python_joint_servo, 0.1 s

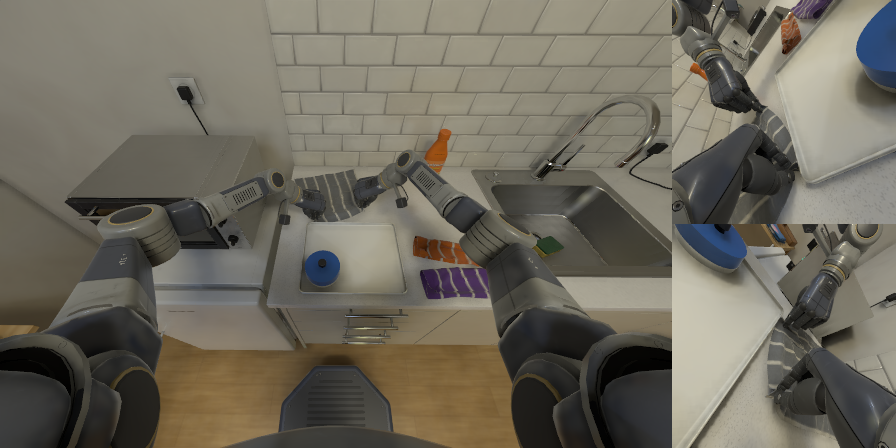R joints 15 69 -71 30 100 -63 -93, 668 -99 944, 24 0 -97, 1 100 0, 0, tips 15 41 125, 16 56 127, 7 45 63, -10 43 56, -22 42 51. L joints 23 72 -98 50 112 -44 -73, 628 73 926, 22 3 -97, -16 99 0, 0, tips 15 -38 125, 17 -53 126, 6 -44 68, -10 -40 60, -21 -39 55. Torso joints 685. Base. Head 0 52. Camera 110 0 1540, 62 0 -78, 0 -100 0
right.servo_j([0.261, 1.198, -1.240, 0.522, 1.753, -1.092, -1.624])
right.gripper.move(0.000)
right.move_thumb(0.015, 0.041, 0.125)
right.move_index(0.016, 0.056, 0.127)
right.move_middle(0.007, 0.045, 0.063)
right.move_ring(-0.010, 0.043, 0.056)
right.move_little(-0.022, 0.042, 0.051)
left.servo_j([0.402, 1.261, -1.703, 0.877, 1.954, -0.763, -1.269])
left.gripper.move(0.000)
left.move_thumb(0.015, -0.038, 0.125)
left.move_index(0.017, -0.053, 0.126)
left.move_middle(0.006, -0.044, 0.068)
left.move_ring(-0.010, -0.040, 0.060)
left.move_little(-0.021, -0.039, 0.055)
torso.move(0.685)
base.move(0.000, 0.000, 0.000)
head.move(-0.001, 0.900)

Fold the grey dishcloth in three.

right.servo_j([0.258, 1.199, -1.239, 0.517, 1.754, -1.093, -1.627])
right.move_thumb(0.015, 0.055, 0.122)
right.move_index(0.019, 0.040, 0.121)
right.move_ring(-0.010, 0.044, 0.055)
right.move_little(-0.021, 0.041, 0.051)
left.servo_j([0.395, 1.255, -1.703, 0.866, 1.954, -0.764, -1.273])
left.move_thumb(0.017, -0.063, 0.115)
left.move_index(0.020, -0.029, 0.115)
left.move_middle(0.006, -0.044, 0.066)
left.move_ring(-0.010, -0.041, 0.057)
left.move_little(-0.021, -0.039, 0.053)
